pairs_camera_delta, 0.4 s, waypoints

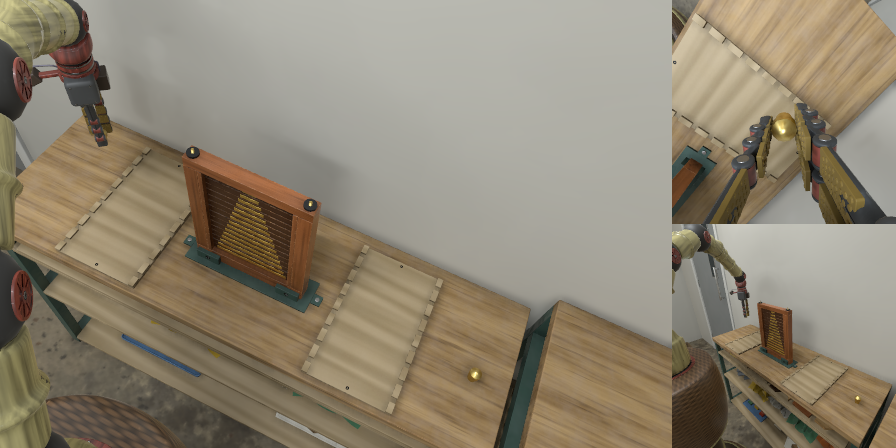R -497 -193 1153, -12 53 84, -30 -82 48, 24. Base. Camera 1103, 12 -55 -83

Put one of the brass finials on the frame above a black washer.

position x=+82 y=-3 z=-89 rotation rx=+2.6 ry=-14.1 rz=-22.6 grip=-24 | base forward=+0 left=+0 turn_left=+0.0
